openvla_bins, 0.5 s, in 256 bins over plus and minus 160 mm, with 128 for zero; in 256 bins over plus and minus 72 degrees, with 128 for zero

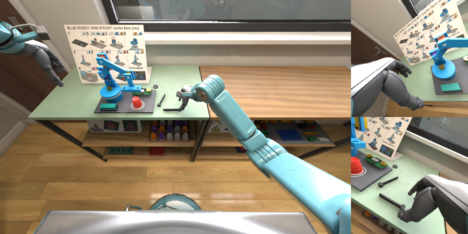R 24 -65 573, -34 56 75, -2 -81 59, 32, tips 15 14 124, 15 79 125, 6 44 74. L -403 -145 407, 0 59 81, 49 70 -52, 75, tips 15 -2 124, 24 -92 126, 6 -91 126. Base. Camera 1273, 0 -59 -80

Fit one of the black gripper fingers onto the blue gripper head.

128 132 135 128 128 128 87 128 128 128 128 128 128 128 128 128 126 128 128 128 128 128 199 128 128 128 128 128 128 128 128 128 128 128 128
